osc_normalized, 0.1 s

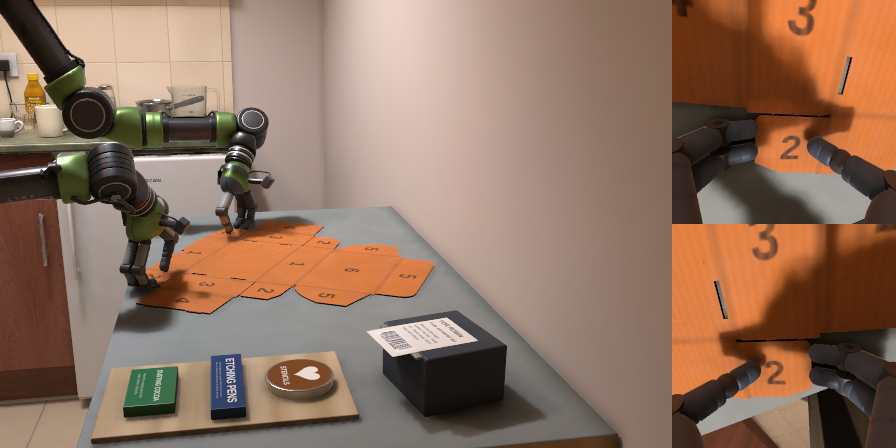R 399 -94 4, 7 12 -99, -46 -88 -14, 41, tips 0 -29 129, 12 30 131, -12 30 131. L 546 183 5, -6 -12 -99, -46 -88 14, 42, tips 0 29 130, 12 -30 131, -12 -31 131. Base. Camera 523 -1341 444, 15 95 -27, 99 -16 0

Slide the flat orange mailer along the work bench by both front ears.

[-0.022, -0.036, -0.002, -0.001, 0.001, 0.061, 0.37, 0.000, 0.000, 0.000, 0.000, 0.000, 0.000, 0.000, 0.000, 0.000, -0.095, -0.007, 0.000, 0.001, 0.000, 0.062, 0.36, 0.000, 0.000, 0.000, 0.000, 0.000, 0.000, 0.000, 0.006, 0.002, 0.000, 0.000, 0.000]
